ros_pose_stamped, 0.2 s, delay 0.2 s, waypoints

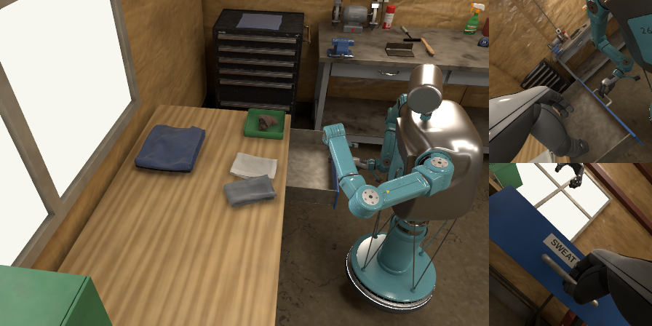R 343 -205 710, 76 1 -65, 65 1 76, 0, tips 15 48 120, 21 55 124, 4 51 123. L 452 44 1003, 0 -8 -100, -2 100 -8, 59, tips 15 -10 124, 21 -84 125, 4 -84 125. Base. Camera 631 1323 1979, 11 -76 -64, -99 -15 1
right_pose: {position: {x: 0.3425, y: -0.2055, z: 0.7096}, orientation: {x: 0.636, y: 0.649, z: 0.298, w: 0.294}}
right_gripper: {position: 0.0000}
right_thumb: {thumb_x: 0.0148, thumb_y: 0.0479, thumb_z: 0.1202}
right_index: {index_x: 0.0207, index_y: 0.0546, index_z: 0.1241}
right_middle: {middle_x: 0.0045, middle_y: 0.0513, middle_z: 0.1227}
left_pose: {position: {x: 0.4517, y: 0.0441, z: 1.0031}, orientation: {x: 0.010, y: -0.999, z: 0.040, w: 0.001}}
left_gripper: {position: 0.0591}
left_thumb: {thumb_x: 0.0147, thumb_y: -0.0098, thumb_z: 0.1241}
left_index: {index_x: 0.0211, index_y: -0.0837, index_z: 0.1254}
left_middle: {middle_x: 0.0038, middle_y: -0.0840, middle_z: 0.1253}
base: {forward: 0.0000, left: 0.0000, turn_left: 0.000}

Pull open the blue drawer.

right_pose: {position: {x: 0.3289, y: -0.2066, z: 0.7118}, orientation: {x: 0.633, y: 0.651, z: 0.300, w: 0.293}}
right_thumb: {thumb_x: 0.0205, thumb_y: 0.0725, thumb_z: 0.1059}
right_index: {index_x: 0.0198, index_y: 0.0315, index_z: 0.1118}
right_middle: {middle_x: 0.0049, middle_y: 0.0440, middle_z: 0.1185}
left_pose: {position: {x: 0.4510, y: 0.0439, z: 1.0034}, orientation: {x: 0.010, y: -0.999, z: 0.040, w: 0.001}}
left_gripper: {position: 0.0595}
left_thumb: {thumb_x: 0.0148, thumb_y: -0.0095, thumb_z: 0.1241}
left_index: {index_x: 0.0211, index_y: -0.0838, index_z: 0.1254}
left_middle: {middle_x: 0.0038, middle_y: -0.0833, middle_z: 0.1253}
base: {forward: 0.0003, left: 0.0000, turn_left: 0.000}
